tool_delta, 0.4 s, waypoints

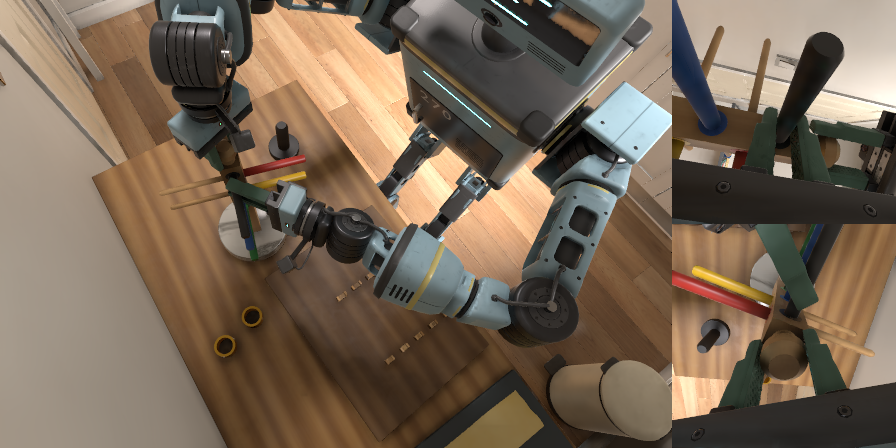R -148 577 348, 0 100 -2, -60 -1 -80, 35. L -136 622 307, -92 -1 38, 1 -100 -2, 14. Base. Camera 925, 5 93 37, 100 -5 0

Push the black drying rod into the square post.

R501500500500500500490 L494498505501499500495 B500500500
